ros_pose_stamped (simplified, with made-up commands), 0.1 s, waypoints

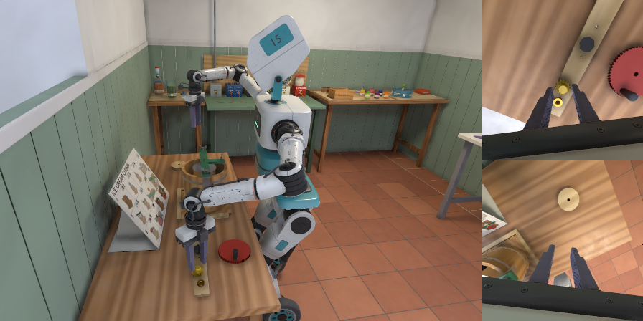R 445 -295 307, 0 0 -100, -51 -86 0, 34. L 392 500 62, 0 0 -100, -76 -65 0, 40. Base. Camera 323 1286 823, -8 -90 -42, -100 7 4
right_pose: {position: {x: 0.4452, y: -0.2950, z: 0.3069}, orientation: {x: 0.965, y: -0.263, z: -0.002, w: 0.001}}
right_gripper: {position: 0.0337}
left_pose: {position: {x: 0.3923, y: 0.4996, z: 0.0622}, orientation: {x: 0.908, y: -0.419, z: -0.002, w: 0.001}}
left_gripper: {position: 0.0398}
base: {forward: 0.0000, left: 0.0000, turn_left: 0.000}

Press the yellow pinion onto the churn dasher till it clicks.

right_pose: {position: {x: 0.4448, y: -0.2948, z: 0.3069}, orientation: {x: 0.966, y: -0.258, z: -0.001, w: 0.000}}
left_pose: {position: {x: 0.3922, y: 0.4992, z: 0.0429}, orientation: {x: 0.909, y: -0.416, z: 0.002, w: 0.004}}
left_gripper: {position: 0.0408}
base: {forward: 0.0001, left: 0.0001, turn_left: 0.001}
